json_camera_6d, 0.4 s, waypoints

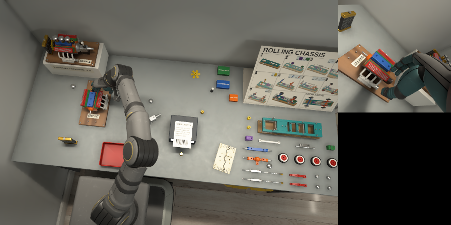R -279 -92 1095, -2 30 95, -98 -20 4, 42, tips 13 12 104, 18 66 106, 3 67 105. Base. Camera 1153, 0 -31 -95
{"arm": {"position": [-0.279, -0.092, 1.095], "rotation": [-0.207, 0.931, -0.299, -0.978, -0.204, 0.043], "gripper": 0.042, "thumb": [0.013, 0.012, 0.104], "index": [0.018, 0.066, 0.106], "middle": [0.003, 0.067, 0.105]}, "base": [0.000, 0.000, 0.000]}

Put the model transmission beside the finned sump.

{"arm": {"position": [-0.126, -0.030, 1.075], "rotation": [-0.660, 0.712, -0.239, -0.751, -0.631, 0.194], "gripper": 0.042, "thumb": [0.013, 0.012, 0.104], "index": [0.018, 0.066, 0.106], "middle": [0.003, 0.067, 0.105]}, "base": [0.000, 0.000, 0.000]}
